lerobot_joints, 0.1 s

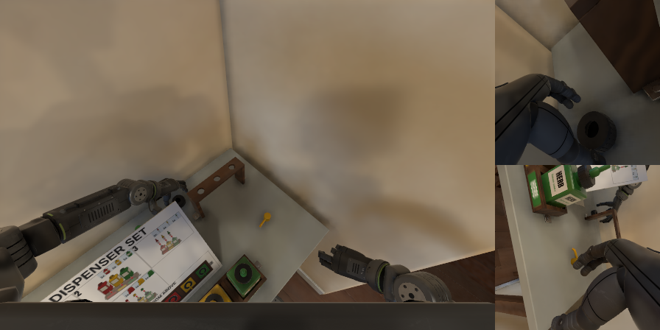R joints -54 32 10 134 57 -44 -82, 242 -240 152, 41 -12 -91, 27 96 0, 62, tips 12 2 104, 20 77 105, 5 76 105, -8 34 55, -18 33 50. L joints 31 50 -68 76 73 -22 -20, 484 267 42, 0 0 -100, -80 60 0, 70, tips 13 2 105, 20 -81 105, 5 -81 105, -8 -34 55, -18 -32 50. Torso joints 930. Base. Head 0 55. Camera 124 0 770, 57 0 -82, 0 -100 0
{"right_j1.pos": -53.9, "right_j2.pos": 32.3, "right_j3.pos": 10.4, "right_j4.pos": 134.2, "right_j5.pos": 56.8, "right_j6.pos": -43.7, "right_j7.pos": -82.1, "right_grip.pos": 77, "right_thumb_x.pos": 12.4, "right_thumb_y.pos": 2.0, "right_thumb_z.pos": 104.1, "right_index_x.pos": 20.2, "right_index_y.pos": 76.8, "right_index_z.pos": 105.3, "right_middle_x.pos": 5.2, "right_middle_y.pos": 76.3, "right_middle_z.pos": 105.1, "right_ring_x.pos": -8.3, "right_ring_y.pos": 33.9, "right_ring_z.pos": 55.4, "right_little_x.pos": -18.3, "right_little_y.pos": 33.1, "right_little_z.pos": 49.5, "left_j1.pos": 31.2, "left_j2.pos": 49.6, "left_j3.pos": -68.4, "left_j4.pos": 76.2, "left_j5.pos": 72.7, "left_j6.pos": -21.6, "left_j7.pos": -19.6, "left_grip.pos": 87, "left_thumb_x.pos": 12.8, "left_thumb_y.pos": 2.0, "left_thumb_z.pos": 104.7, "left_index_x.pos": 19.6, "left_index_y.pos": -80.7, "left_index_z.pos": 105.3, "left_middle_x.pos": 5.2, "left_middle_y.pos": -80.9, "left_middle_z.pos": 105.2, "left_ring_x.pos": -8.0, "left_ring_y.pos": -33.9, "left_ring_z.pos": 55.2, "left_little_x.pos": -17.9, "left_little_y.pos": -32.5, "left_little_z.pos": 50.1, "t1.pos": 930.2, "forward.pos": 0.0, "left.pos": 0.0, "turn_left.pos": 0.0, "pan.pos": 0.1, "tilt.pos": 55.0}

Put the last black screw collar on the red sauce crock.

{"right_j1.pos": -54.0, "right_j2.pos": 32.3, "right_j3.pos": 10.4, "right_j4.pos": 134.3, "right_j5.pos": 56.8, "right_j6.pos": -43.7, "right_j7.pos": -82.1, "right_grip.pos": 77, "right_thumb_x.pos": 12.4, "right_thumb_y.pos": 1.8, "right_thumb_z.pos": 104.1, "right_index_x.pos": 20.2, "right_index_y.pos": 76.9, "right_index_z.pos": 105.3, "right_middle_x.pos": 5.2, "right_middle_y.pos": 76.5, "right_middle_z.pos": 105.1, "right_ring_x.pos": -8.3, "right_ring_y.pos": 33.9, "right_ring_z.pos": 55.5, "right_little_x.pos": -18.2, "right_little_y.pos": 33.1, "right_little_z.pos": 49.6, "left_j1.pos": 31.2, "left_j2.pos": 49.6, "left_j3.pos": -68.4, "left_j4.pos": 76.3, "left_j5.pos": 72.2, "left_j6.pos": -21.7, "left_j7.pos": -19.2, "left_grip.pos": 86, "left_thumb_x.pos": 12.8, "left_thumb_y.pos": 2.2, "left_thumb_z.pos": 104.4, "left_index_x.pos": 19.6, "left_index_y.pos": -80.0, "left_index_z.pos": 105.3, "left_middle_x.pos": 5.2, "left_middle_y.pos": -81.3, "left_middle_z.pos": 105.2, "left_ring_x.pos": -8.0, "left_ring_y.pos": -34.0, "left_ring_z.pos": 55.0, "left_little_x.pos": -17.7, "left_little_y.pos": -32.5, "left_little_z.pos": 50.0, "t1.pos": 930.2, "forward.pos": -0.2, "left.pos": 0.0, "turn_left.pos": 0.0, "pan.pos": 0.0, "tilt.pos": 55.0}
